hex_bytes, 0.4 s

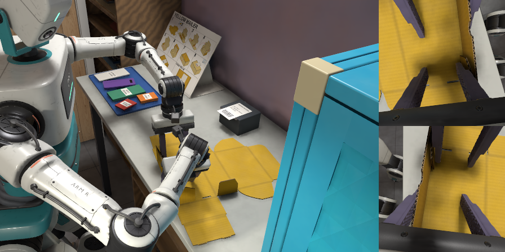R -19 760 813, -17 86 47, 95 1 31, 80. L -31 751 903, 5 99 -12, -95 1 -30, 60. Base. Camera 780, 1 56 83, 100 -2 0

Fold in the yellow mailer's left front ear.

8008008008008008005FC8078618117F67F77F188A800800800
